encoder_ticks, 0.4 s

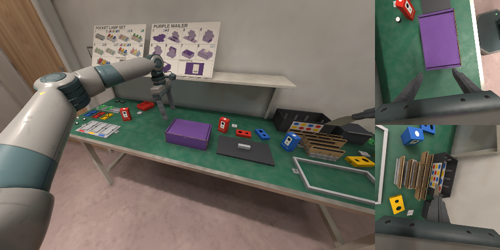R joints 115 71 -104 78 90 -58 -81, 743 -625 209, 69 0 -72, 72 -2 69, 0. L joints 105 34 -96 70 107 -88 -60, 736 237 145, 5 -18 -98, -99 11 -7, 96. Torso joints 548. Base. Camera 142 15 491, 81 16 -57, 19 -98 0
3360,2851,864,2938,3076,1390,1131,0,3242,2439,959,2847,3271,1044,1362,96,548,0,0,2048

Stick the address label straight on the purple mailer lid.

3405,2805,845,3055,3043,1279,1261,0,3242,2439,959,2848,3270,1045,1362,96,549,0,0,2048
